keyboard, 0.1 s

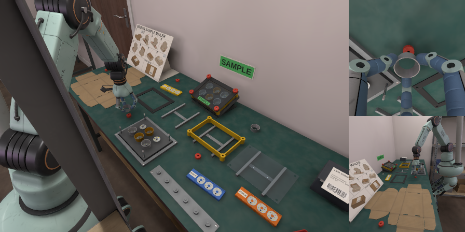R -270 623 809, 0 100 2, 46 -2 89, 34, tips 0 -25 146, 22 12 146, -22 12 146. Base. Camera 694, -2 65 76, 100 4 0

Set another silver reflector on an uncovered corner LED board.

> d14 r6 s16 q4 x15
